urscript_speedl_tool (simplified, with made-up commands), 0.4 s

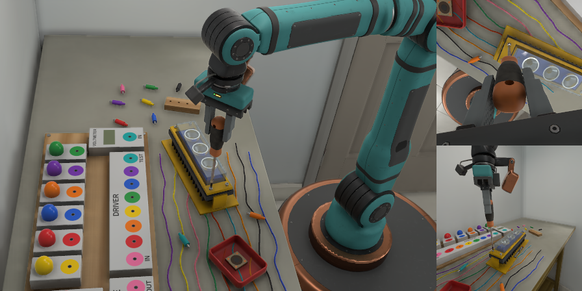R 75 739 898, 0 100 0, -87 0 50, 32. Camera 971, 7 65 75, 99 -10 0

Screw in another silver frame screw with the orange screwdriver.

speedl(in_tool([0.000, 0.000, 0.002, -0.01, 0.01, -2.08]), a=5)
rq_move(202)
